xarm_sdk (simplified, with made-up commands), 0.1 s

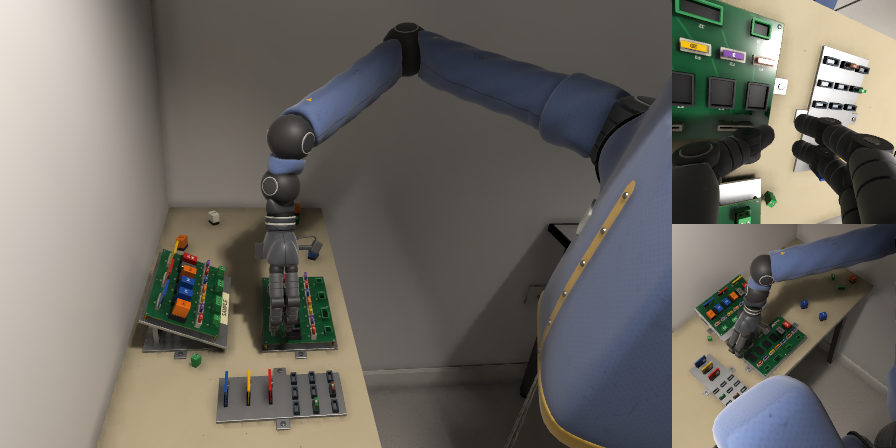R 642 -19 82, -17 35 -92, -52 76 39, 19, tips 0 -22 176, 15 20 178, -15 20 178. Base. Camera 312 746 748, 25 -84 -47, -94 -32 7
arm.set_servo_cartesian([641.5, -19.5, 82.5, 157.1, 2.8, -146.8])
arm.set_gripper_position(107)
arm.move_thumb(0.0, -21.6, 176.5)
arm.move_index(15.2, 20.2, 177.9)
arm.move_middle(-15.2, 19.8, 177.8)
base.move(0.0, 0.0, 0.0)

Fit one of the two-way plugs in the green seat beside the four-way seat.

arm.set_servo_cartesian([661.6, -1.2, 85.8, 161.9, -0.9, -162.8])
arm.move_thumb(0.0, -22.1, 176.1)
arm.move_index(15.2, 19.8, 177.4)
arm.move_middle(-15.2, 19.9, 177.7)
